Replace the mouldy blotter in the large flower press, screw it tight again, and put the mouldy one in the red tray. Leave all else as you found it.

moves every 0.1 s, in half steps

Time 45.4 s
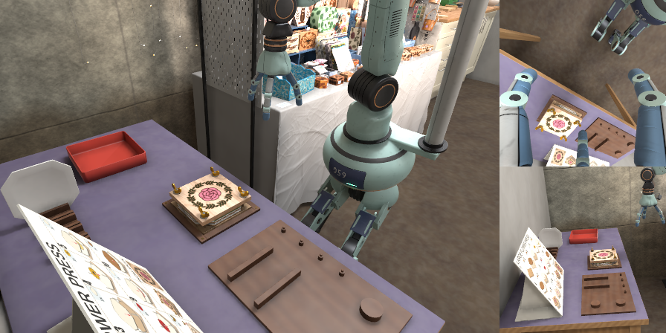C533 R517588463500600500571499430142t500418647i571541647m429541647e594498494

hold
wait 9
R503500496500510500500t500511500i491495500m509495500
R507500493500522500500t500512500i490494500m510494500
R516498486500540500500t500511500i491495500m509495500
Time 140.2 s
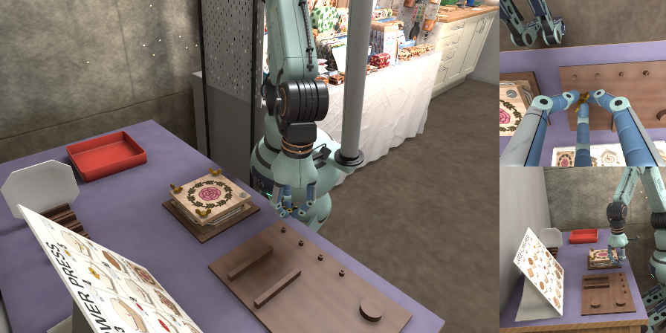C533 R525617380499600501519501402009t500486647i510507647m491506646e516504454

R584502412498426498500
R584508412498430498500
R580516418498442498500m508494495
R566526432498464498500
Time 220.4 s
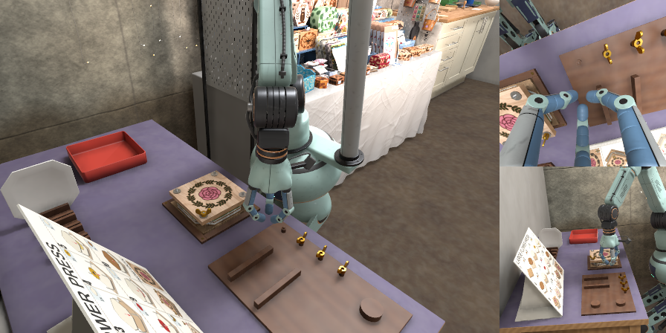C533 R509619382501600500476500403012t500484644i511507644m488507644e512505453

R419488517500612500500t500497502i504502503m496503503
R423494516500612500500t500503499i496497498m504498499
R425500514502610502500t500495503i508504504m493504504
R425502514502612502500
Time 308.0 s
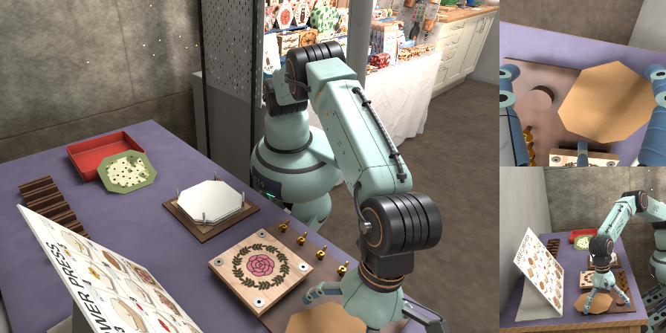C533 R547634323500600500406500465142t500402636i585549636m415548637e532547405

R498512500t500512508i490494508m510494508
R498504500t500512508i490494508m510494508
R498500500t500499499i499500500m501500500
R498500500t500498498i496498501m504499501
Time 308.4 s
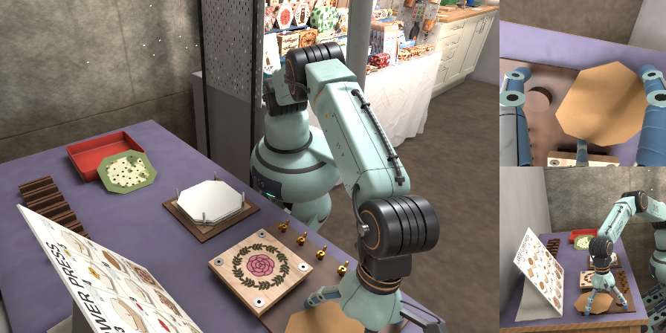C533 R547635323500600500406500465142t500410642i581546640m420545641e532547405

R498502498
R498500498t500503502i493497504m507497504
R498494500
R498488500i493498504
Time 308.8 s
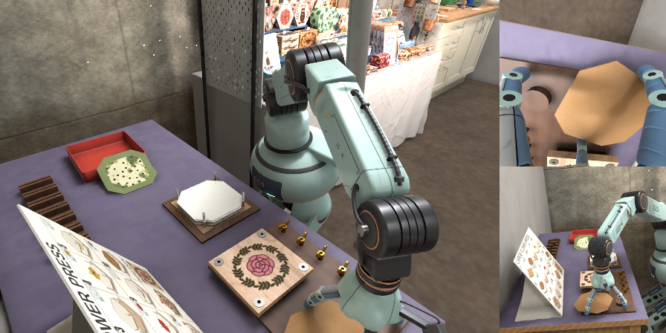C533 R546634322500600500406500465142t500411642i580544641m421544641e532548405

R500480500
R500474500
R500464500
R500460500500502500500
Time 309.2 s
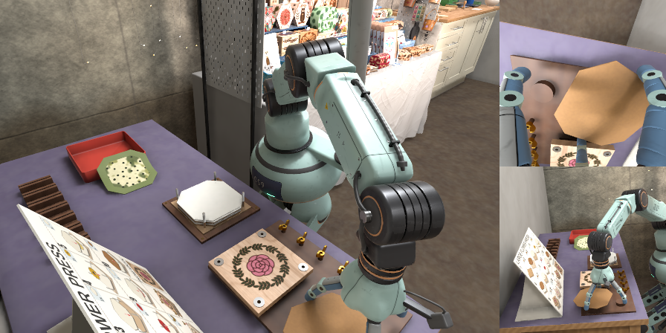C533 R546628322500600500406500465142t500412643i580544641m420544641e532546406

R500462500
R500470500
R500484500
hold
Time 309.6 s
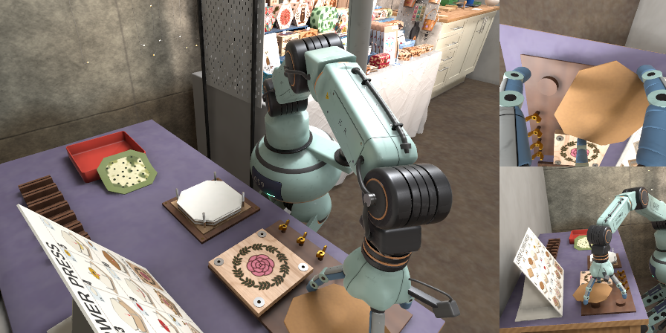C533 R546623322500600500406500466142t500412643i580544641m420544641e532544407

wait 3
R500492500
R500482502
R497474506500498500500
R492472513
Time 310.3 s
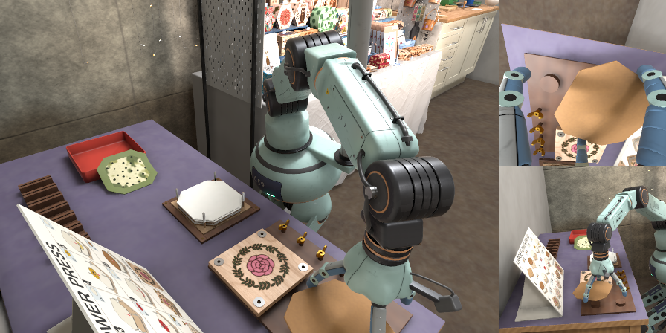C533 R546620323500600500406500466142t500412643i580544641m420544641e532542408

R482480530500496500500
R470492546500494500500
R457498565500494500500
R449500580500492502500
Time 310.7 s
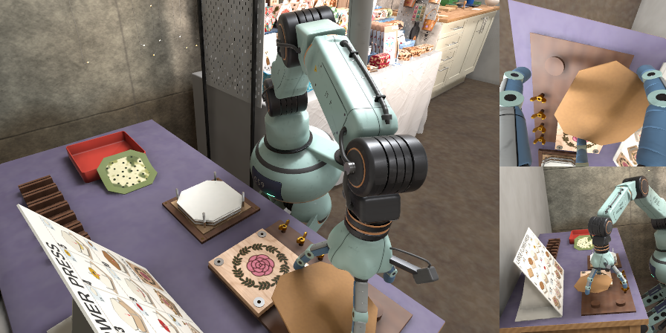C533 R540617332500600500408500462142t500412643i580544641m420544642e527531416

R441500593500490502500
R436500600500490500500
R433500606502488500500
R433500608502488502500
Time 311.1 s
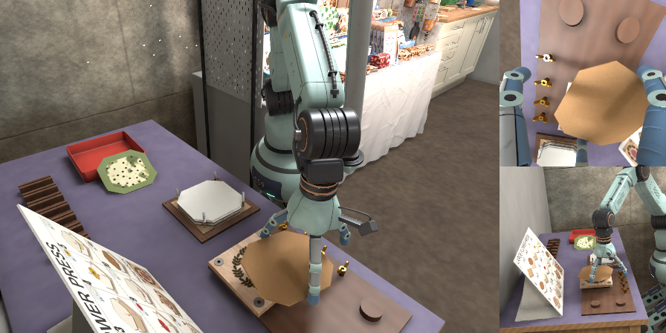C533 R528617350500600498410499456142t500412643i580544641m420544642e519516433

R435500606502490502500
R433502606502488500500
R431502606502488500500
R433500606502488502500
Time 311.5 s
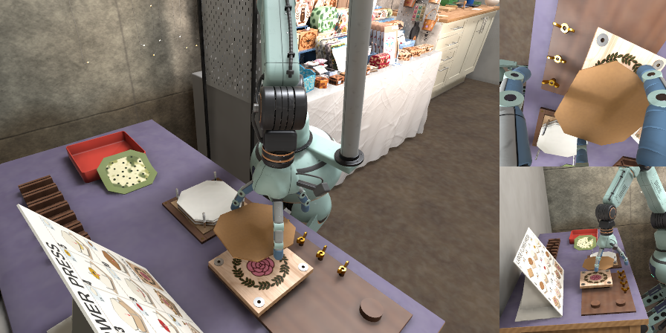C533 R511617376499600498415498447142t500412643i580544641m420543642e513506451

R436500604502490502500
R433500606502490502500
R433500606502488502500
R438500599502490502500
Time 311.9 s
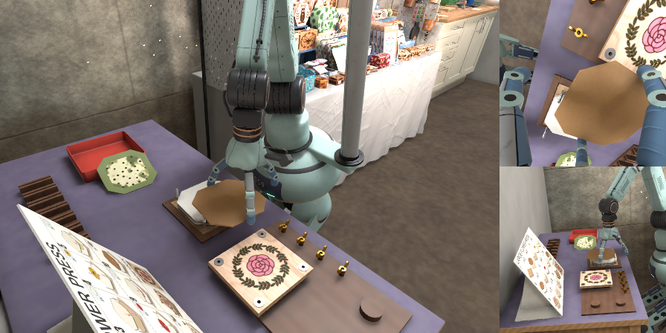C533 R497617399498600497420497440142t500412643i580544641m420543642e513500468

R446500586502492500500
R454500573502492500500
R462504555502494502500
R473508539502496502500
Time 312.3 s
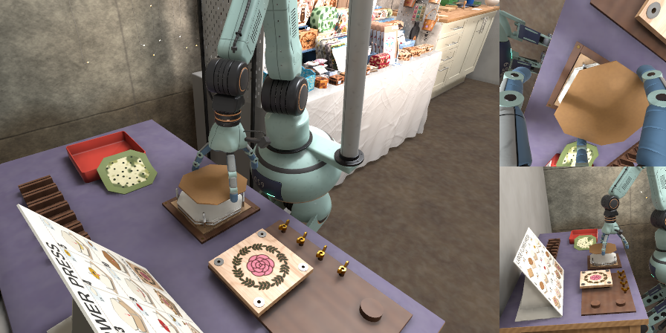C533 R487617415498600497424497435142t500412643i580544641m420543642e516498478

R485512520
R493514509
R498510502
hold
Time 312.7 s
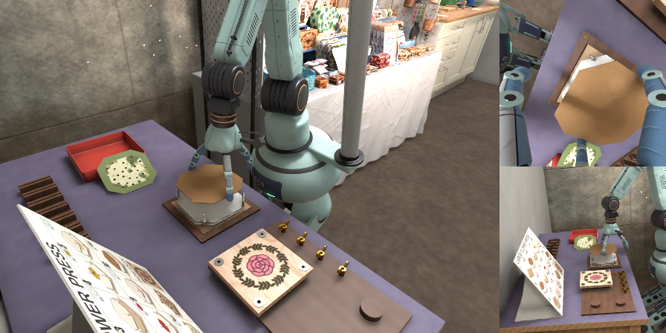C533 R485620418498600498424497435142t500412643i580544641m420543642e515498478

hold
R500500500
hold
hold
R498510500498498500500
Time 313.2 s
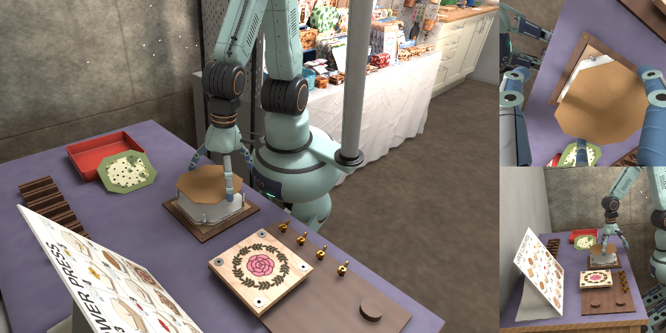C533 R485620418498600498424497435142t500412643i580544641m420543642e515498478

R498520502498498498500
R500524502
R500524500
R500522500498500500500
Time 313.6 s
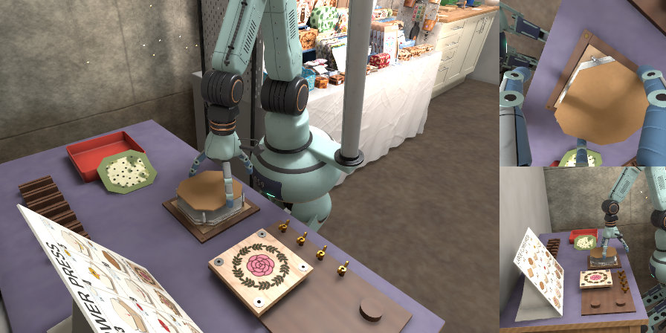C533 R485625418499600497425497434142t500412643i580544641m420543642e514499474

R500520500
R500522500
R500524500
R500520500
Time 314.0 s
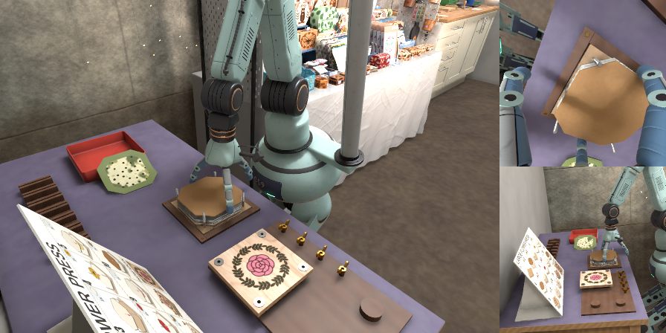C533 R485630418499600496425497434142t500412643i580544641m420543642e511500471

R500514500
R500508500
hold
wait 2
R502500500
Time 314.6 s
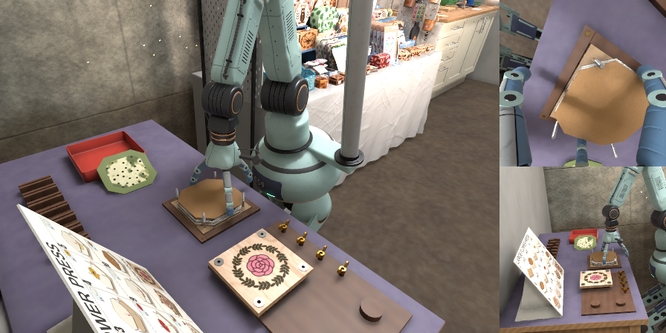C533 R485632418499600496425497434142t500412643i580544641m420543642e511500469

R502500502t500499499i496500502m504500502
R502500502t500495496i500502498m500503498
R502498502t500491495i504504496m496505496
R502496502t500492495i505505495m495505495
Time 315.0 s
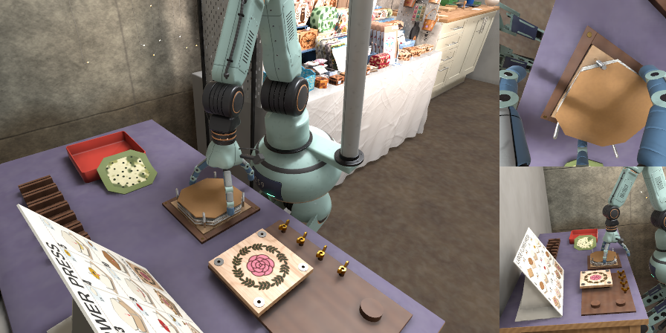C533 R485631419499600496425497434142t500405639i582546639m418547639e511500470

R502492502i505504496m495504496
R502480500i502502498m497502498
R500466500500498500500m499500499
R498454502500492500500
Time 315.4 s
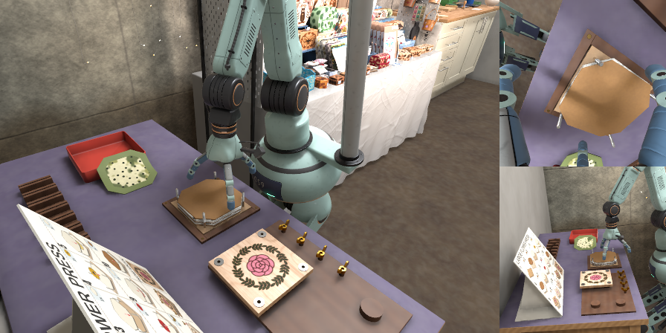C533 R485626419499600496426497433142t500402636i585549636m415549636e513499473

R494452503502482500500
R485466504502462500500
R477486507502442498500
R468498512504418501500
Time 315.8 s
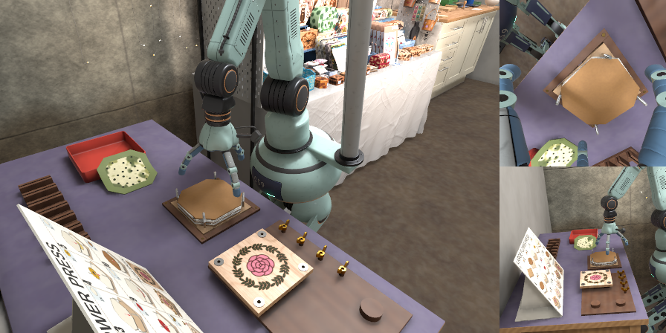C533 R482620420500600497446497416142t500402636i585549636m415549636e516498478

R464502511504404501500
R469504506504408501500
R478502495504424503500
R498500473502444502500
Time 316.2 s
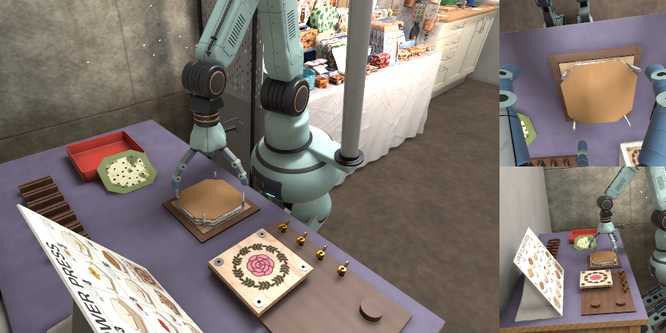C533 R476620421500600500513500401142t500402636i585549636m415549636e513499475

R515500452502460502500
R529498421500468500500
R539496402500472500500
R549496390500472500500
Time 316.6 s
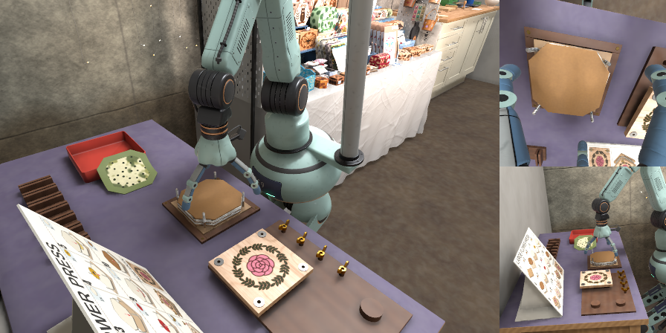C533 R483620403500600501537501407142t500402636i585549636m415549636e510501467

R552496384498470500500
R553496378498468500500
R550496382498470500500
R544496395498474498500
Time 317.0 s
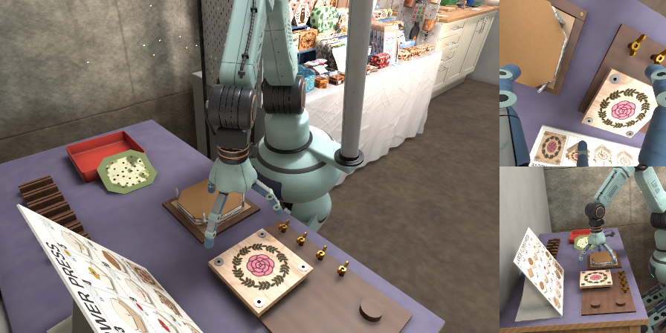C533 R493619380499600501555501416142t500402636i585549636m415549636e508507451

R537496416498478498500
R526498443498484500500
R515498464498490500500
R506498485
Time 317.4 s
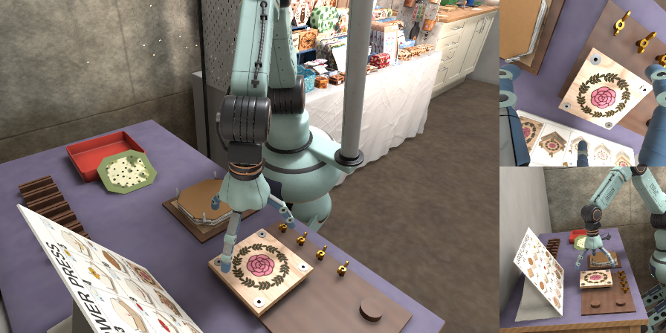C533 R499619366500600500565500424142t500402636i585549636m415549636e509512442

hold
hold
hold
hold
R500514500
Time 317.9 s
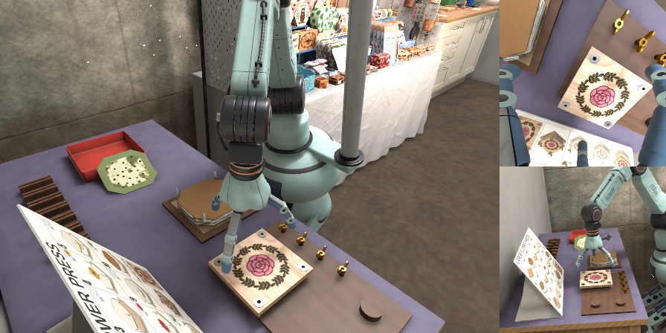C533 R499619366500600500565500424142t500402636i585549636m415549636e509512442

R500530500
R502548498
R502558498500502500500
R502552500
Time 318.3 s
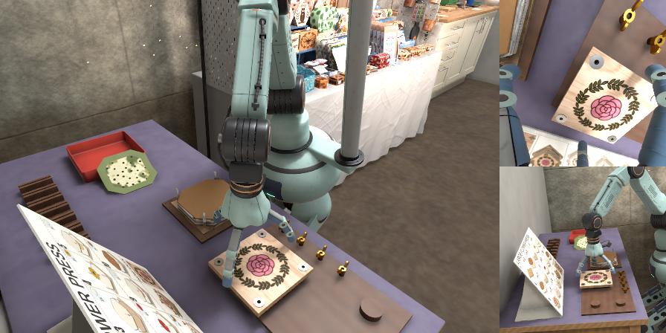C533 R499628366500600500565500424142t500402636i585549636m415549636e508515437

R500534500t500506504i496497504m505498504
R500516498t500501501i499499501m501500501
R502506498t500504502i495497503m506497503
R502500498t500504503i496498504m500501500
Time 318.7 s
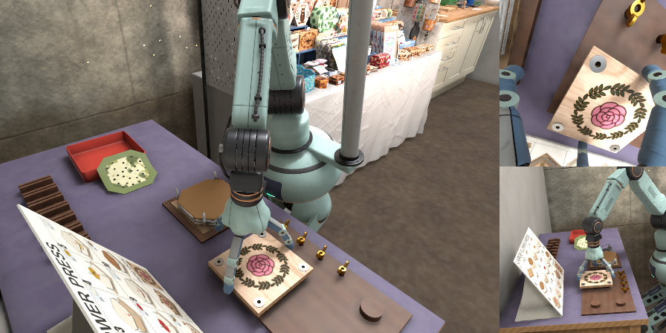C533 R500633366500600500564500424142t500406639i582547638m417547638e508516435

R502500498t500504503i497498503m500501500
R503500496i502501499m499501499
R503500496t500503502
R503500496t500503502
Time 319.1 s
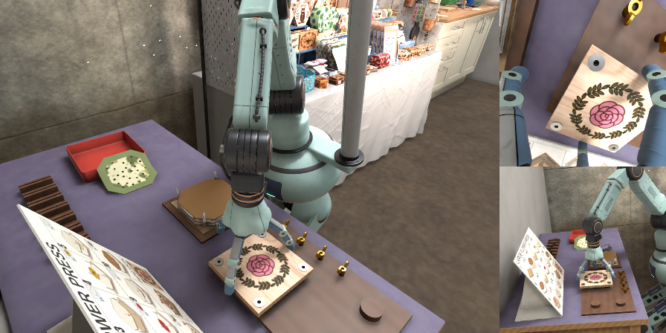C533 R500632365500600500565500424142t500410642i583547638m416548637e508517435

R503500496t500503502
R503500496t500500499i496498502m502499501
R502500498t500503501i490495506m507496504
R502494500i495498504m503499503
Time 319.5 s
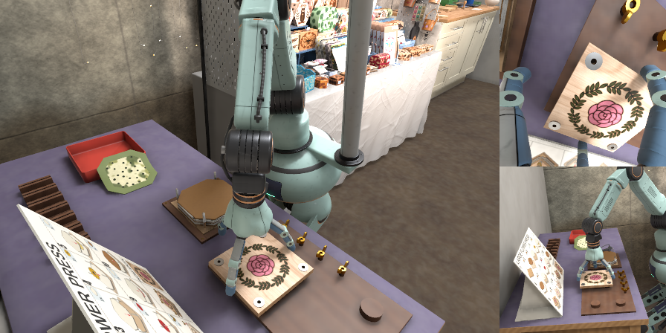C533 R501632365500600500565500424142t500413643i581546639m418547638e508517434

R500488500t500501501i501501499m498502498
R500482500m498502498
R500480500t500500501
R500480500t500501501i501501499
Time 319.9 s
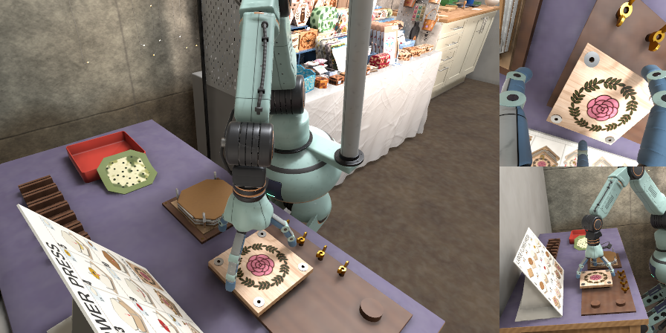C533 R501629365500600500565500424142t500413644i582547638m416549636e509516436

R500480500t500502501m498501499
R500476500t500502501
R500474500
R500476500
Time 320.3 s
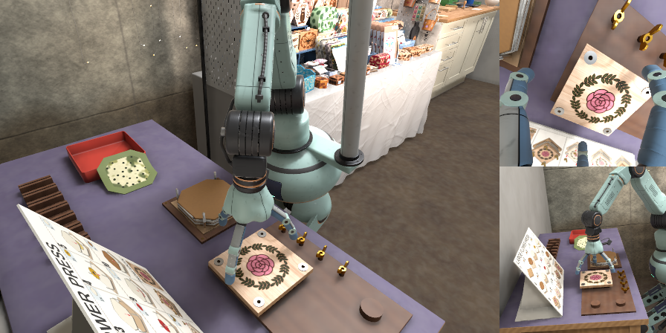C533 R501624365500600500565500424142t500415645i583547638m414549635e509514438

R500480500
R500488500
Rt500498499
Rt500500499i495497503m505497503
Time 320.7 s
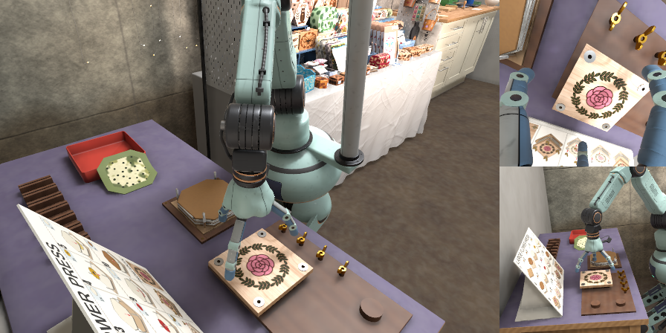C533 R501621365500600500565500424142t500415645i583547638m414550635e509513439

Rt500501500i496498503m505497504
Rt500501500i490495507m510494508
Rt500499500i493496506m509495507
Ri497498503m509495507
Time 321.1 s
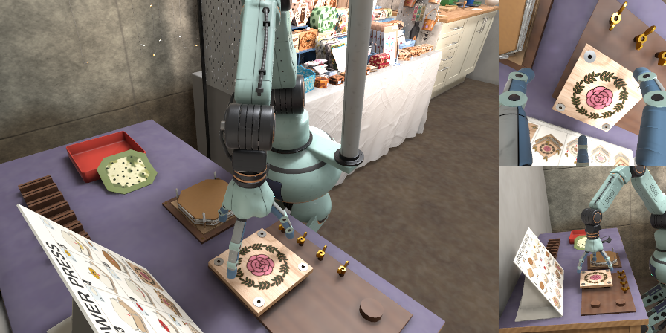C533 R501621365500600500565500424142t500415645i575543644m423544643e509513439

Rt500499500i497498502m504498503
Rt500501501m503498502
Rt500498499i496498502
R498502502t500496498i500500499m499501499
R496506503t500492494i507504495m493504495
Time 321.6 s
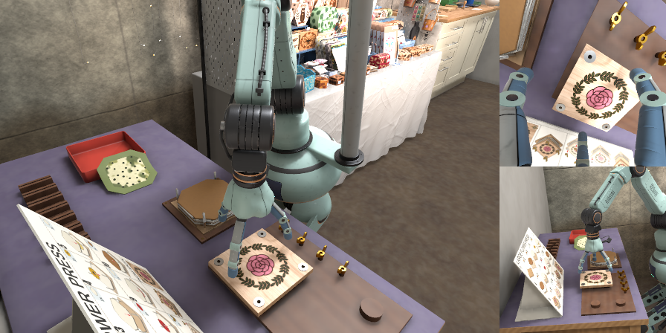C533 R501621365500600500565500424142t500414645i572542646m427542645e509513439

R496508503t500490493i512507491m489506492
R495508505t500491494i512507492m490506492
R495508505
R497506504
